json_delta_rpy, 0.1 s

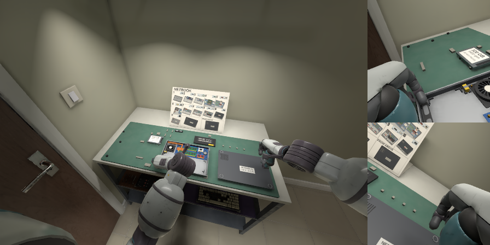R 597 -280 141, 7 0 -100, 100 1 7, 16, tips 24 33 133, 26 84 136, 9 54 93. L 518 215 27, 32 4 -94, 1 -100 -4, 31, tips 24 -23 137, 24 -93 139, 9 -56 79. Base. Head 13 41. Camera 131 19 722, 74 17 -65, 22 -98 0

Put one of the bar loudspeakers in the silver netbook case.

{"right": {"grip": 0.14}, "left": {"grip": 0.27, "thumb": {"thumb_x": -1.1, "thumb_y": 1.1, "thumb_z": 1.1}, "index": {"index_x": -0.7, "index_y": -1.0, "index_z": 1.0}}}
